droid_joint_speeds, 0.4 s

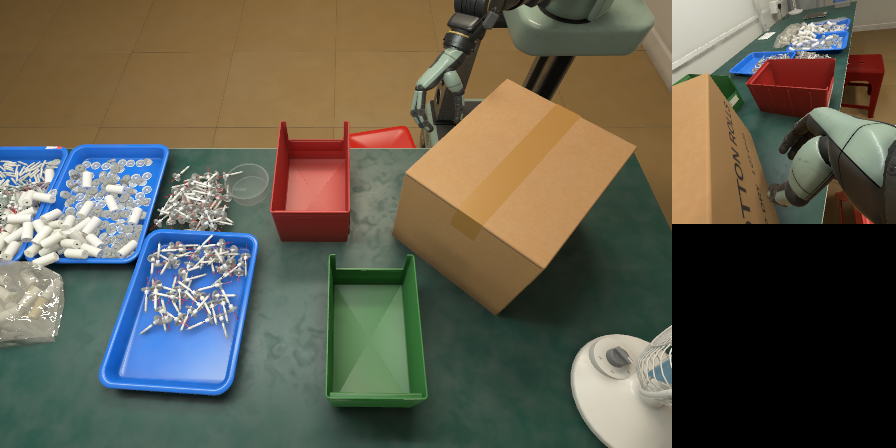R joints 49 98 23 40 14 -57 48, 504 -397 147, 62 27 -73, 14 -96 -24, 43, tips 15 18 124, 21 76 125, 4 76 125, -12 77 122. Torso joints 490. Camera 1115 -604 759, -51 -2 -86, -1 100 -1

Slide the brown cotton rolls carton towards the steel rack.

[0.05, -0.06, 0.002, 0.002, 0.23, -0.08, -0.27, 0.55, 0.000, 0.000, 0.000, 0.000, 0.000, 0.000, 0.000, 0.000, 0.000, 0.000, 0.000, 0.000, 0.000]
